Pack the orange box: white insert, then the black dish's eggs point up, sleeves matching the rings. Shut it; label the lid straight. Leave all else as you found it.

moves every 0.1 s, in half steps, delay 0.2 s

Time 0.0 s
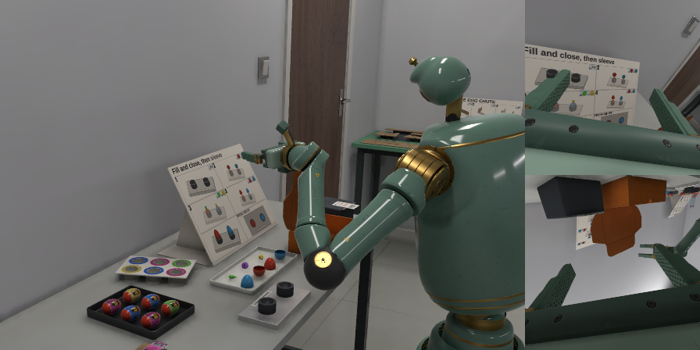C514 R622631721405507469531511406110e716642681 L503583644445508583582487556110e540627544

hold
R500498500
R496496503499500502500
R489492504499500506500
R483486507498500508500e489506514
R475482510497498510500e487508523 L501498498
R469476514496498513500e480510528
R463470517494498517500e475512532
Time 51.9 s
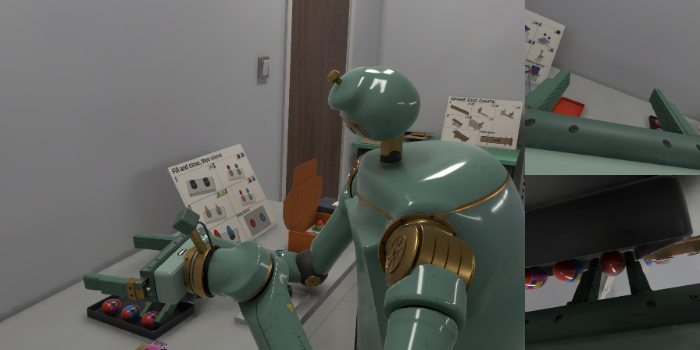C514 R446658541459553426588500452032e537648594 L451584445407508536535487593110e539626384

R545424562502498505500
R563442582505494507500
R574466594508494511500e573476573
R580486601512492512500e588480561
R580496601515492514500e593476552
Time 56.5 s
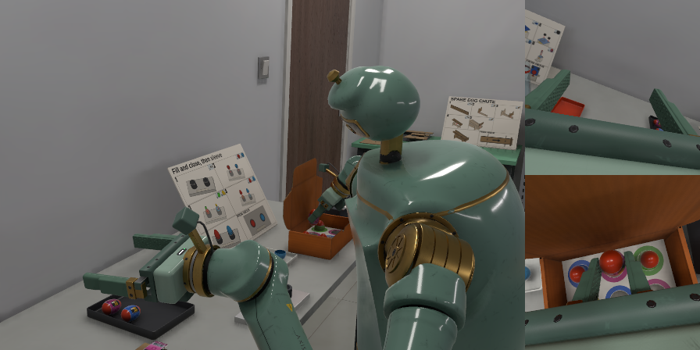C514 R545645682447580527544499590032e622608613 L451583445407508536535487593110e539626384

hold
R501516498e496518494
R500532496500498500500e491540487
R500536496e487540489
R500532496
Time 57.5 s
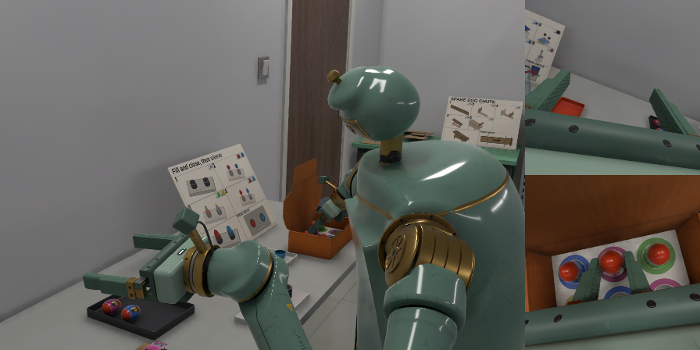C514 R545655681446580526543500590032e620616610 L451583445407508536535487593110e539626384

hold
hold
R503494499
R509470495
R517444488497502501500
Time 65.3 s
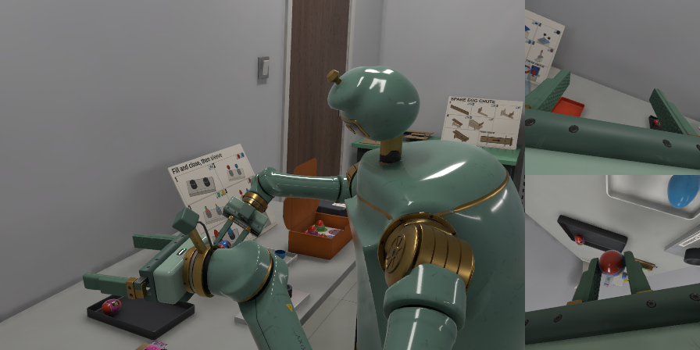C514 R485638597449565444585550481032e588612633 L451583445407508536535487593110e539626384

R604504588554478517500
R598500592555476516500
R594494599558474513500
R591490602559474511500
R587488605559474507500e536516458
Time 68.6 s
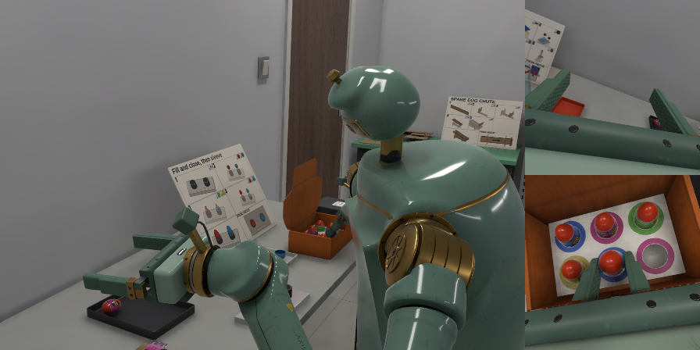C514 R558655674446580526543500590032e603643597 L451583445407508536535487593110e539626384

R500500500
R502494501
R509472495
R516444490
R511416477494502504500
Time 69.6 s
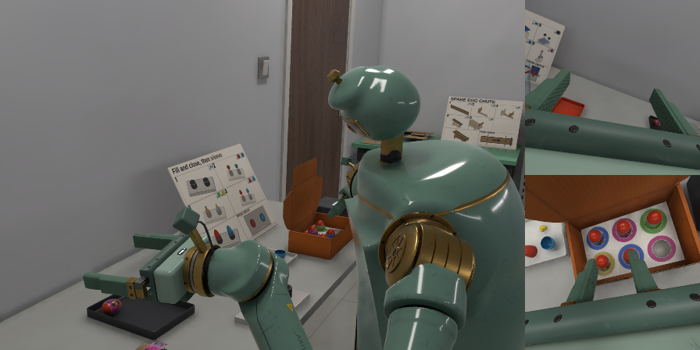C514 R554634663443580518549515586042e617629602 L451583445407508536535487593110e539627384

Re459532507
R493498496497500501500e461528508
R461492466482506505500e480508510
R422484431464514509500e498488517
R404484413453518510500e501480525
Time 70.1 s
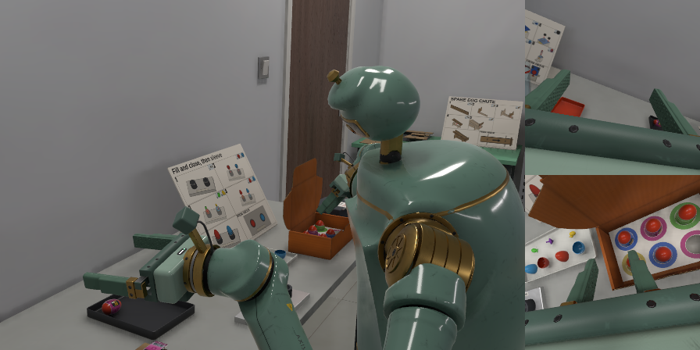C514 R548631658440579513551525583042e610634604 L451583445407508536535487593110e539626384

R398488408446518510500e491482531
R397490410446518507500e480482537
R396492412445518504500e469486541
R394494413442518501500e458488544
R396496416442518496500e447488545
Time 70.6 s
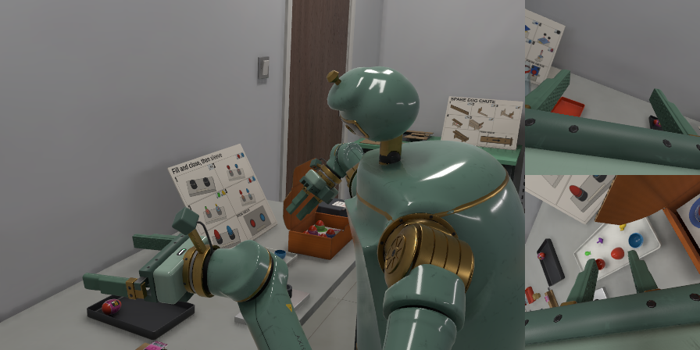C514 R521628635435575489560560553042e606629613 L451583445407508536535487593110e539626384

R394498420443518494500
R393502423444518491500
R390506429444516486500
R389512435446514483500e411480541
R387518440450514480500e403480535
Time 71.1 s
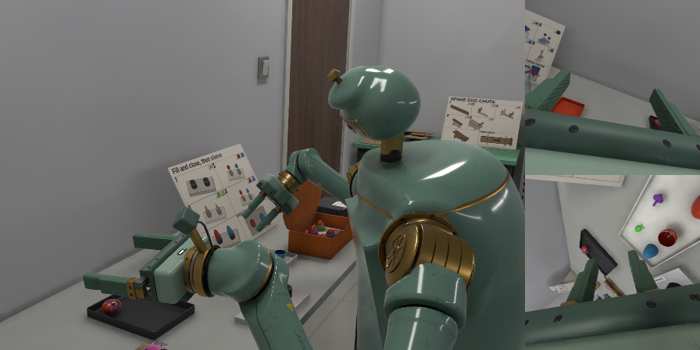C514 R492628614436567462571571506042e588624627 L451583445407508536535487593110e539626384

R386522442451514478500e397474530
R391524440454514475500e396476518
R394524435458512473500e385494498
R396522430462512473500e383518474
R402522423467512473500e387532454
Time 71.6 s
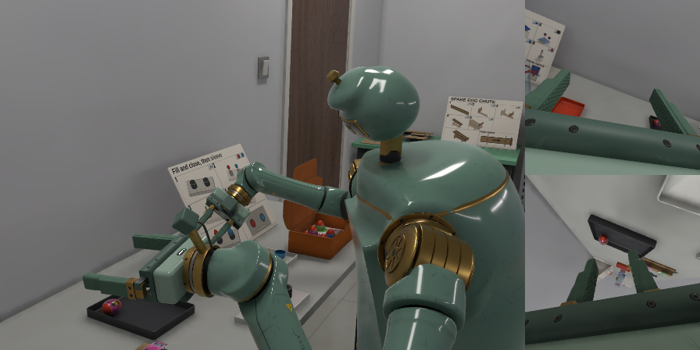C514 R461635597444558441583546468042e559618633 L451583445407508536535487593110e539626384

R406522414471510473500e387532440
R410520407476508473500e391524431
R415526410479508474500e400516427
R422532413485508477500e411512423
R444538433492506485500
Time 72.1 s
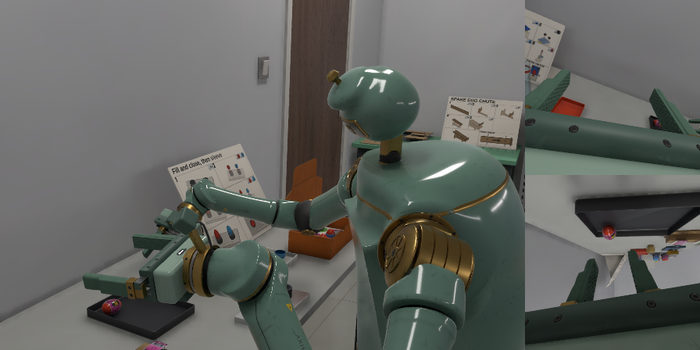C514 R435641575454553429587512452042e529625617 L451583445407508536535487593110e539626384

R466538455496504494500
R485526477
hold
hold
R502500501500500500500
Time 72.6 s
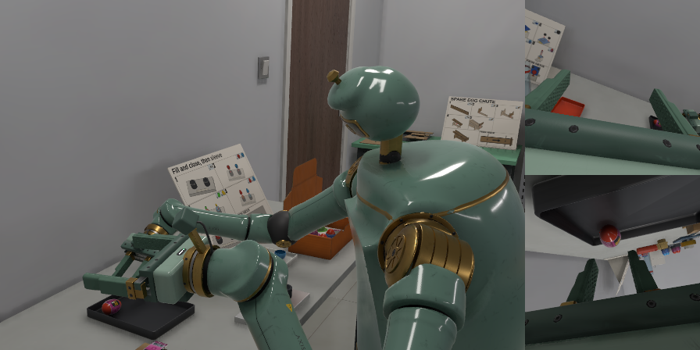C514 R424650562457553427586500449042e520627607 L451583445407508536535487593110e539626384

hold
R498500499
R495514488500498500500
R490532475500496500500
R486538469500496500500
R484536472
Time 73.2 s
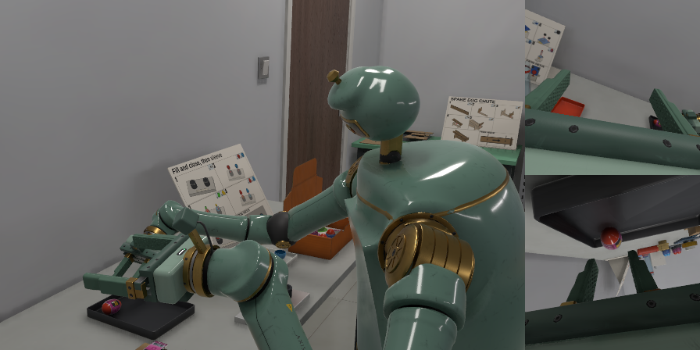C514 R423652561458553426587499450042e518628604 L451583445407508536535487593110e539626384

R488528479
R494520486
R497510492
R499502497500500500487
hold
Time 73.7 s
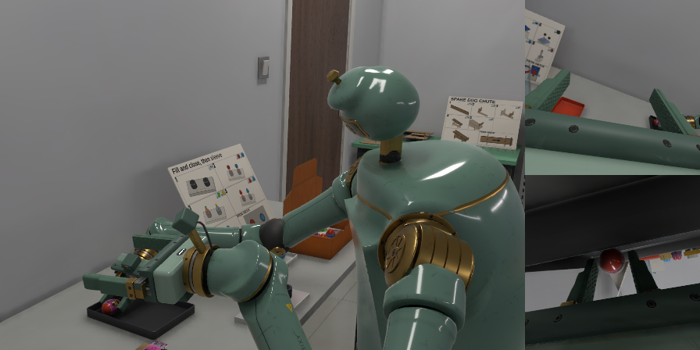C514 R420660555459553426588500452042e515629598 L451583445407508536535487593110e539626384

hold
hold
R502496501
R507474508
R513444520502500501500
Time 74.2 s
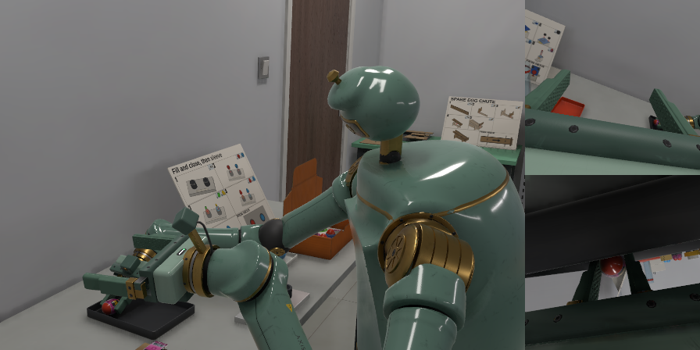C514 R420660554459553426588499452032e515629598 L451583445407508536535487593110e539626384

R531424537504498506500
R553416555505498512500
R574428572508496515500
R589446581513494520500
R598462586516494521500
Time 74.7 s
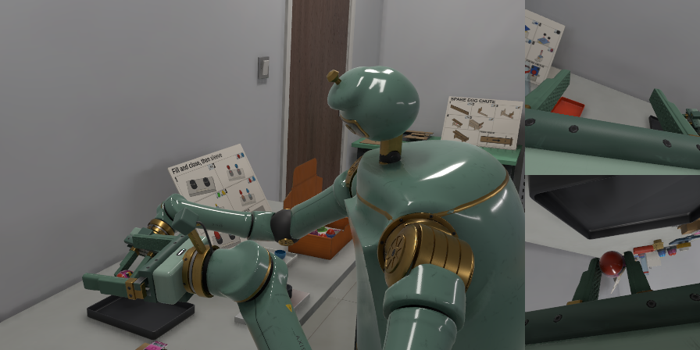C514 R431642566456554428588508453032e526625614 L451583445407508536535487593110e539626384

R600470587518494522500e612470577
R601474585521492521500e615462565
R600480582525492521500e614456553
R597484579527490522500e611472532
R595486575529490523500e606500507
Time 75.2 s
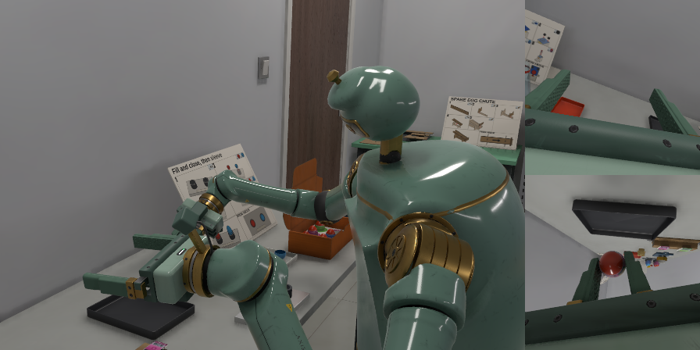C514 R458634589448557437585535461032e557616634 L451583445407508536535487593110e539626384

R600492578533490523500e605524485
R606498578539488521500e602536469
R614506578543488521500
R616518572546486520500
R619532562549486517500
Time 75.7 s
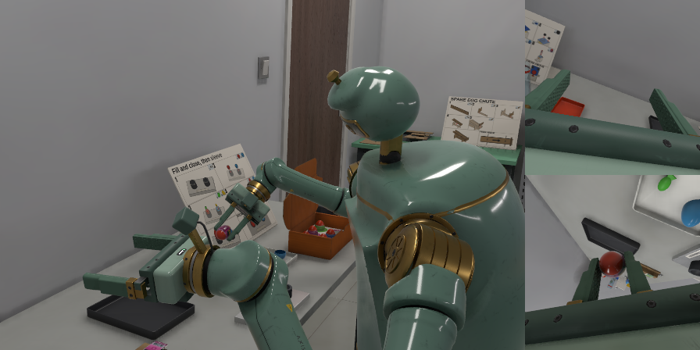C514 R486632609440563451577562486032e586623628 L451583445407508536535487593110e539627384

R619542553553484515500e592542416
R617538561555482511500e577536415
R611526578554482508500e561520430
R604510593555482507500e543506452
R597498603556480503500e527500471
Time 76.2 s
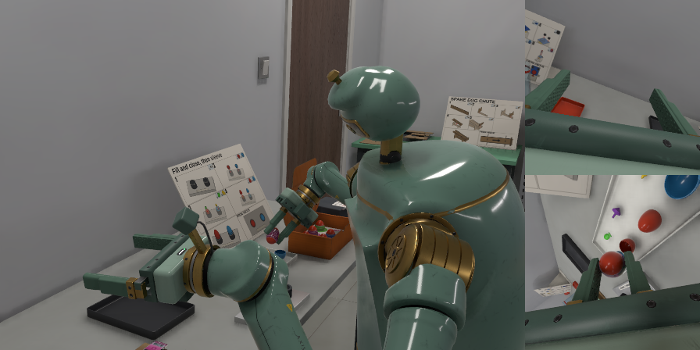C514 R518640626436573475566569530032e608633607 L451583445407508536535487593110e539626384

R589490610556480499500e513496491
R585484617555480496500e503494504
R581480617553480492500e493494514
R580478619554480490500e485494522
R582480620550482489500e478496527
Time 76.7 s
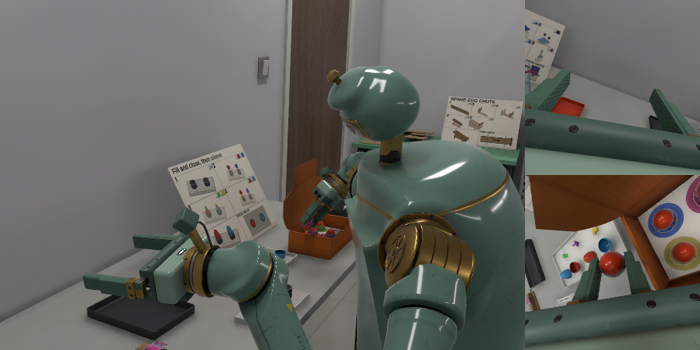C514 R542637655439579501556542571032e611632605 L451583445407508536535487593110e539626384

R582484620546484487500e468498533
R575504610540486486500e457508528
R565536594533488487500e447522518
R546556565523492489500e447532503
R520564528e459534489
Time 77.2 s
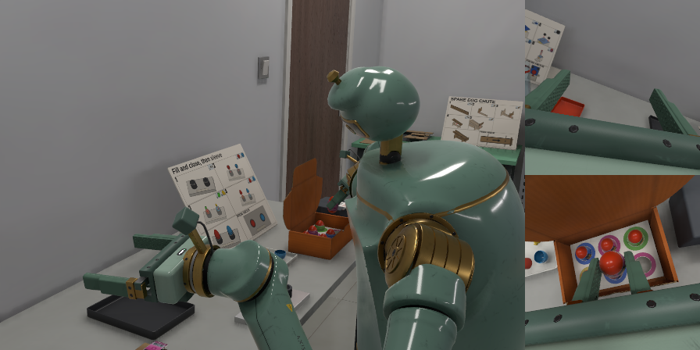C514 R561636684444580523544505590032e602633612 L451583445407508536535487593110e539626384

R506548505
hold
R503506499
hold
hold
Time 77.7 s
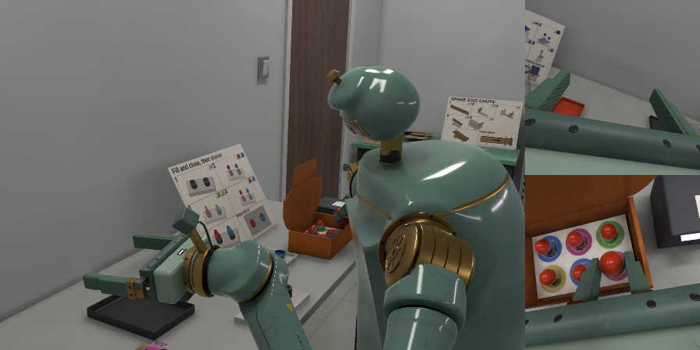C514 R564646688446580526543500590032e596638611 L451583445407508536535487593110e539626384

R500510500
R500526500
R500534500
R500532500
R503526499
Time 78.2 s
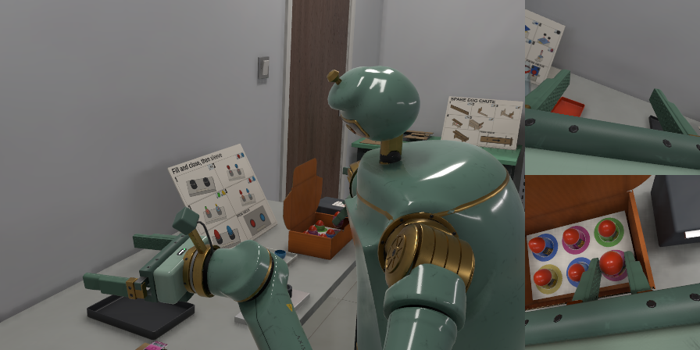C514 R564651688446580526543500590032e594640609 L451583445407508536535487593110e539626384

R501520498e486512493
R500514500
R500506500500500500510
hold
hold
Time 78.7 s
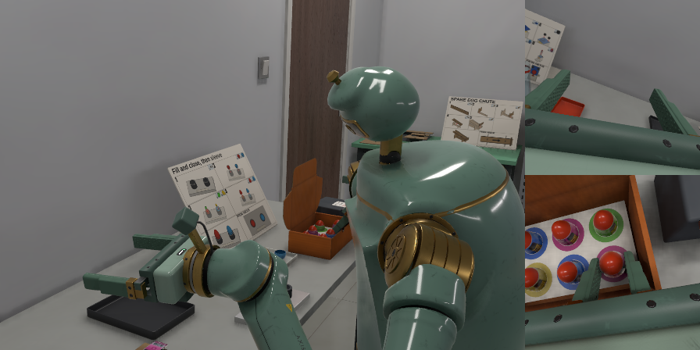C514 R564656688446580526543500590043e592642608 L451583445407508536535487593110e539626384

R505482498
R511456496
R515428487500494496500
R517406475499484488500
R494428448496472480500e565442516
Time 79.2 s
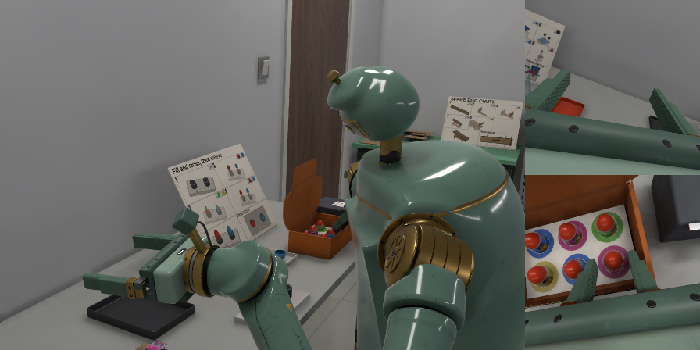C514 R566647686447581525542499591042e598638609 L451583445407508536535487593110e539627384

R462474419495460473497e549458504
R443506408493456472500e538468499
R441516407490460475500e530470503
R453524424491468482500
R470530452494480490500
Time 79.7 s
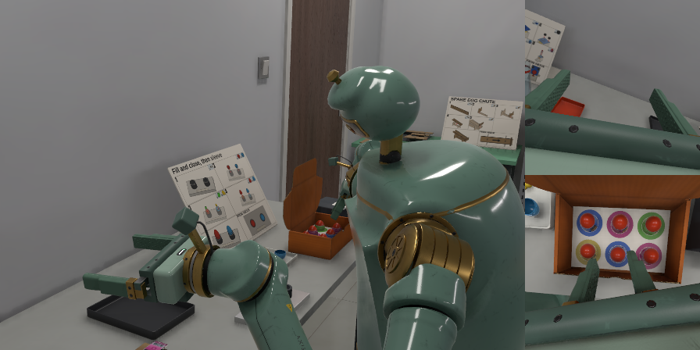C514 R556639667462592507511497599039e611626611 L451583445407508536535487593110e539626384

R485524477497490496500
R494512490
hold
hold
R502502501
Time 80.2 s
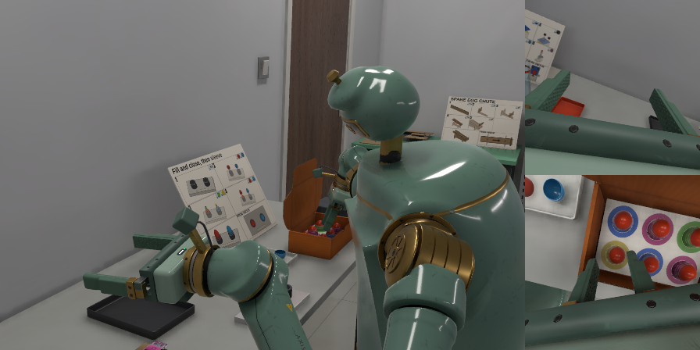C514 R552644660466594501501499600039e611627610 L451583445407508536535487593110e539626384

R501514503
R501528503
R501532503
R502528501e485526486
R500520500e486522489
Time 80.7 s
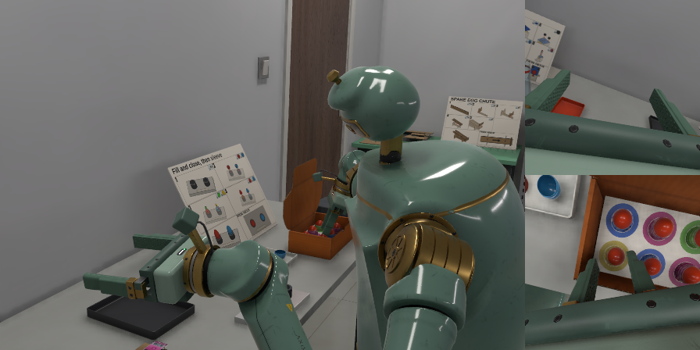C514 R552649661466594501501500600039e609631608 L451583445407508536535487593110e539626384

R500516500e491514491
R502510501e495508496
Re498502499
hold
R501498498500500500487
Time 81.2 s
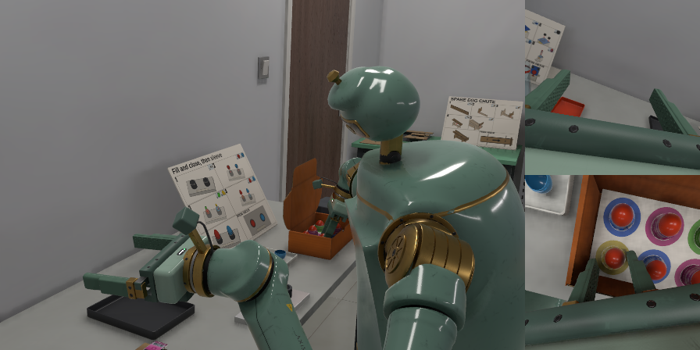C514 R552653661466594501501500600039e607634606 L451583445407508536535487593110e539627384

hold
R500500500
hold
R500500500500500500513
hold
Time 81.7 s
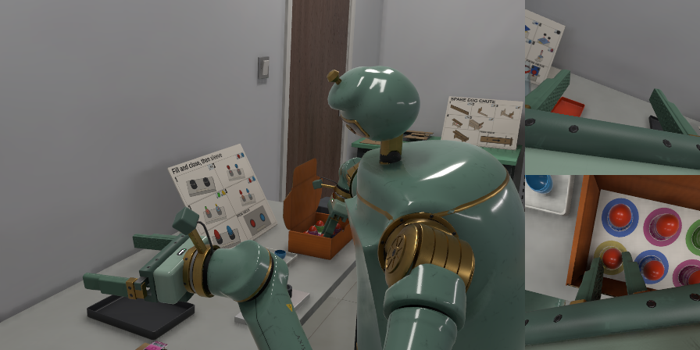C514 R552653660466594501501500600027e607634606 L451583445407508536535487593110e539626384

hold
hold
R500496500
R502478501
R504456500
R515438496
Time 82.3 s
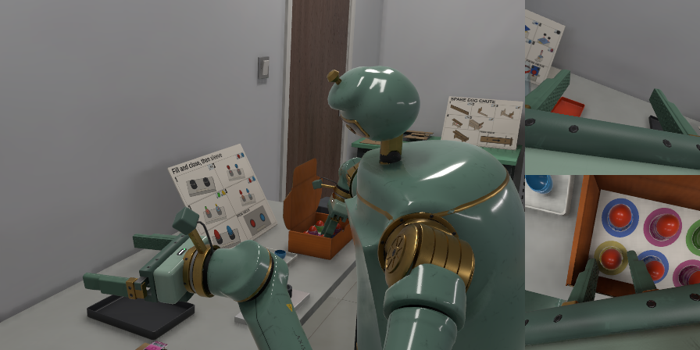C514 R552652660466594501501500600040e608633607 L451583445407508536535487593110e539626384

R527428495e538444518
R538428494e539444510
R545434495e541444502
R540448495e532458498
R530464497
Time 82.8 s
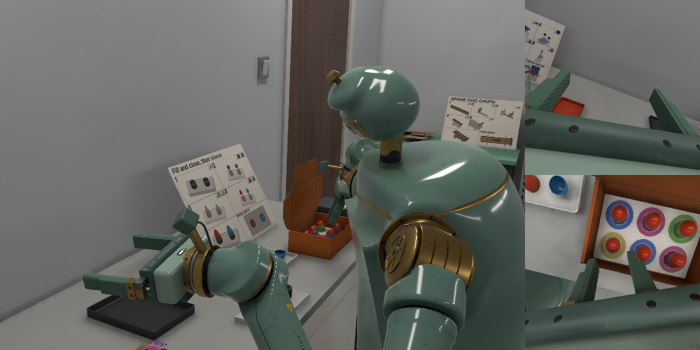C514 R559635660466594501501499600040e618618611 L451583445407508536535487593110e539626384

R514482498
R504494500
hold
hold
hold
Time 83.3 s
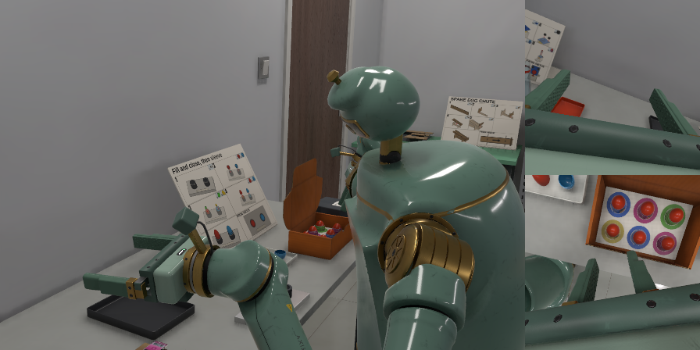C514 R564628659466594501501500600040e622614610 L451583445407508536535487593110e539626384

R503492499e519468498 L502490501e511464478
R503480499e538432496 L504476502e520424459
R504466500e541410498 L507460499e523402458
R503456499e539402501 L504452500e519398465
R500446500499500502500e536396504 L502444501e515396474
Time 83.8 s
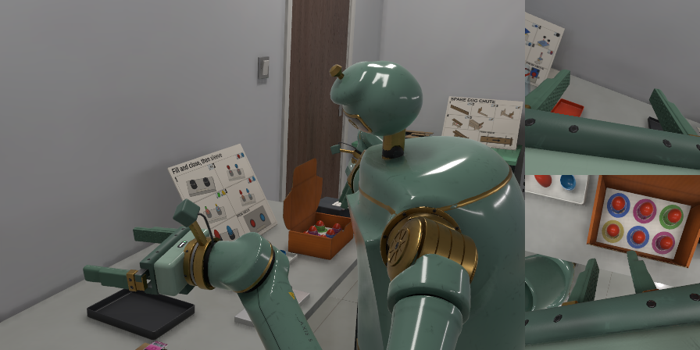C514 R564624659466594501501500600040e628602610 L452578445407507536535487593110e542613378

R500444500e529404505 L503444499e511408481
R500452500e520426505 L501454498e512428490
R500458500e515444505 L500460500e512438495
R500458500e511452505 L500458500e511440496
R501454498e507458508 L500454500e509440495
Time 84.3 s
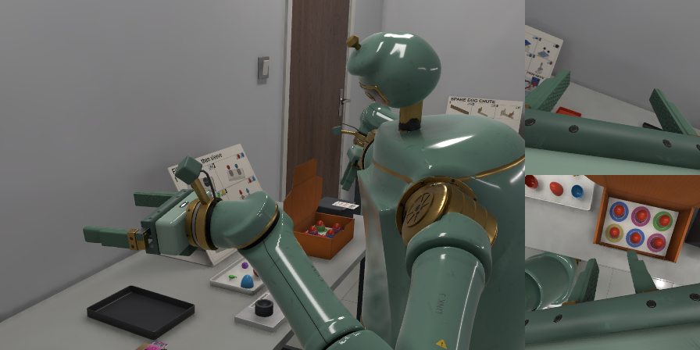C514 R564610659465594500501500600040e634578611 L452565445407507536535487593110e545590374

R500454500e506462510 L500456500e508440497
R500456500e505466509 L498458499e508442497
R500458500e505466509 L500460500e508442497
R500462500e503468508 L500464500e508446497
R498470499e503472508 L498472499e509452500
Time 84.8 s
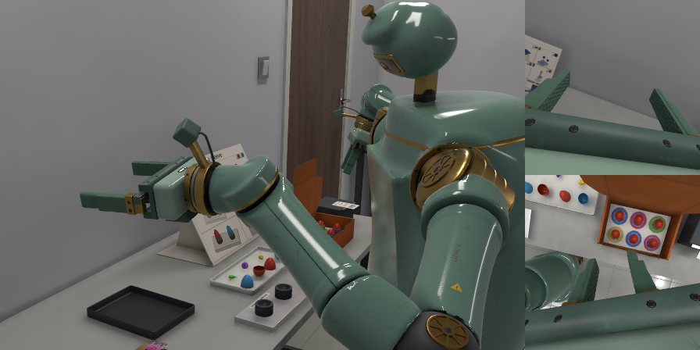C514 R564598659465594500501500600040e636568614 L452553445407507536535487593110e547574373

R498484499 L498488499e507466499
R500494500501500498500 L498498499e504482497
hold
hold
hold
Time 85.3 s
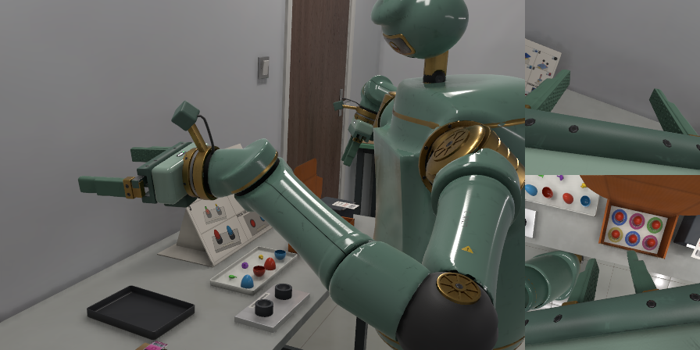C514 R564594659466594501501500600040e636563615 L451550445407507536534487593110e548566373

hold
hold
B499497499
B498493497
B496490495
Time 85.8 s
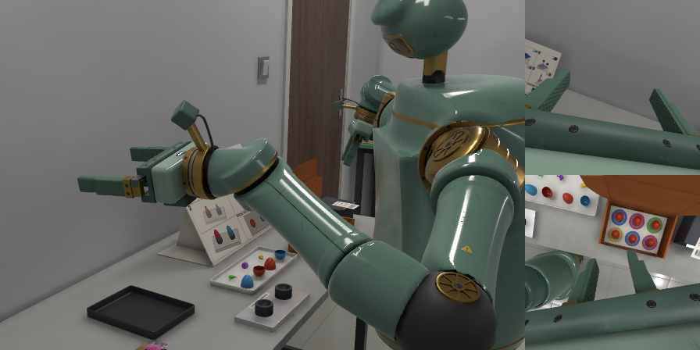C514 R564594659466594501501500600040e637563615 L451550445407507536535487593110e548566373

B495487494
B494484492
B492480491
B491477489
B490474488
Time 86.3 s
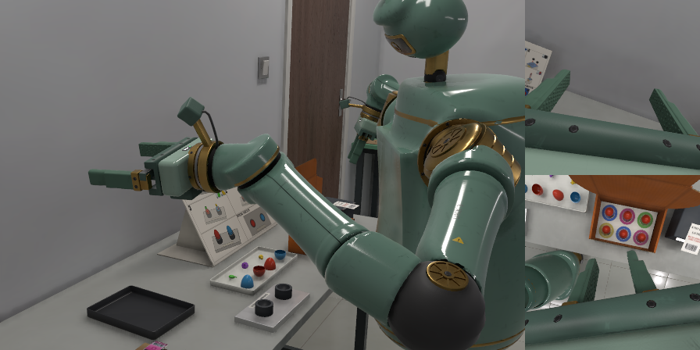C514 R571594668466594502504500600040e643563622 L453550457408507538537487592110e548566382

B489471487
B488469485
B487467484
B486464483
B486462482
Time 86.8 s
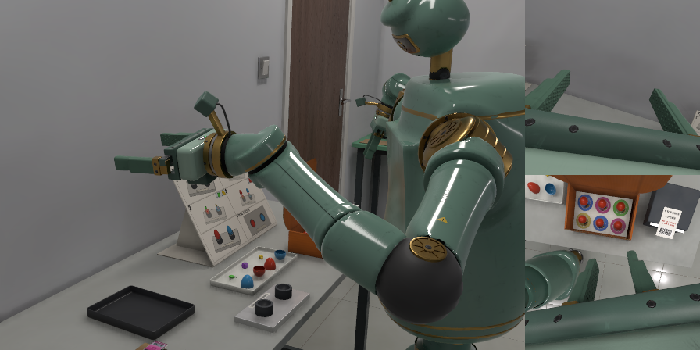C514 R587594685466594504509500600040e656563635 L457550480410507543542487590110e548566401

B485460481
B484460481
B484458481
B483456479
B483456479
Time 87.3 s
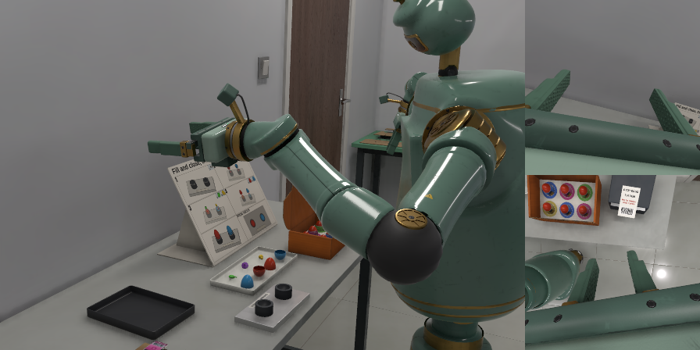C514 R609594706467594506516500599040e674563652 L465549512413507549548487587110e550566426

B482454479
B482455479
B483455479
B482454478
B482456479
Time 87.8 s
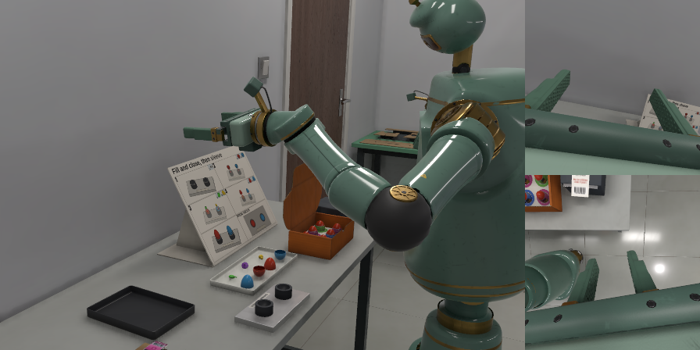C514 R636594729467594509524500597040e697563669 L477549546418507556555487582110e555566454

B483457480
B484457480
B484458480
B484459481
B485461482
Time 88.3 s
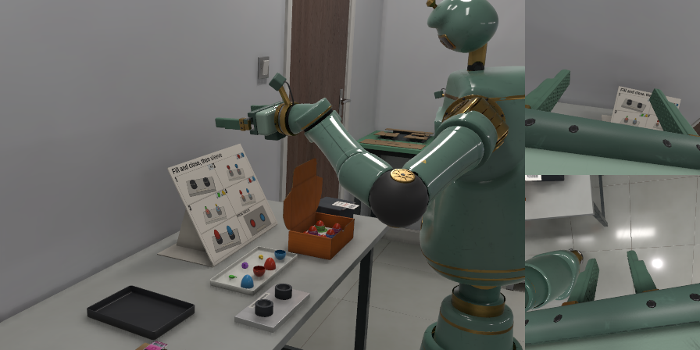C514 R664594748468594511532500595040e719563684 L491549579422507562561487578110e561566481

B486464483
B487466484
B488468485
B489471486
B490474487
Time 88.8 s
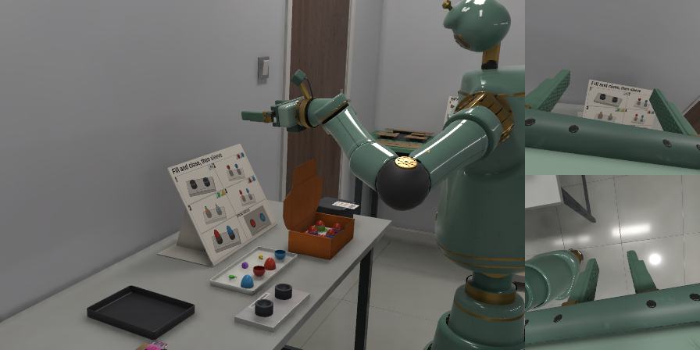C514 R687594762469594513538500593040e739563695 L504549605426507567566487574110e568566502

B491476489
B492479491
B493483492
B495486493
B496489495
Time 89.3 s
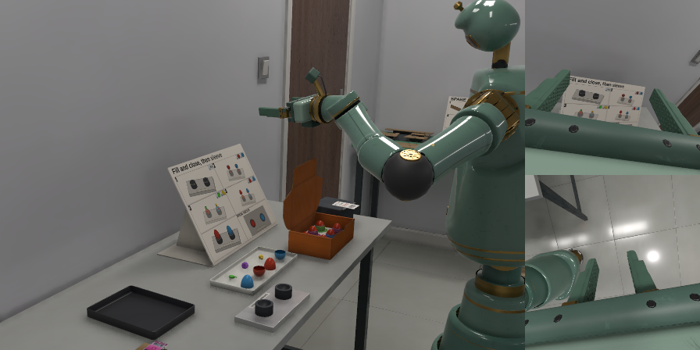C514 R703594771469594514541500591040e751563701 L513549621429507570569487571110e573566515

B497493497
B498496498
hold
hold
hold
